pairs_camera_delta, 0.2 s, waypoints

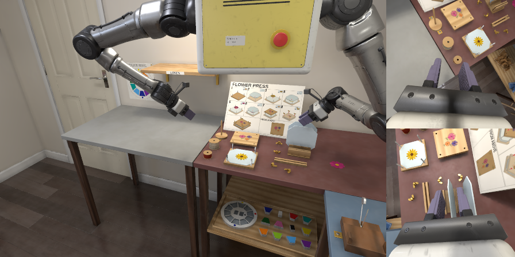R 521 -40 1107, -60 53 60, 41 -43 80, 28. L -20 -68 1093, 65 47 59, 47 36 -81, 40. Base. Camera 633, -5 -90 -43

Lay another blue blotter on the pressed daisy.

R: position x=-2 y=+20 z=+4 rotation rx=+0.2 ry=-0.5 rz=-0.4 | L: position x=+0 y=-1 z=+1 rotation rx=+0.2 ry=+0.1 rz=-0.1 | base forward=+0 left=-1 turn_left=+0.0
